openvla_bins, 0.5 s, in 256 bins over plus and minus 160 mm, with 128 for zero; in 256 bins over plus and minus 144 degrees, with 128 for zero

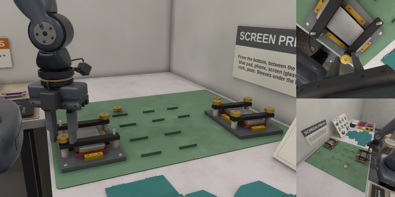R -186 84 577, 0 95 31, 98 6 -17, 33. Base. Camera 320, 1 -95 -31

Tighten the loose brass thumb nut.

128 128 128 128 168 142 50 128 128 128
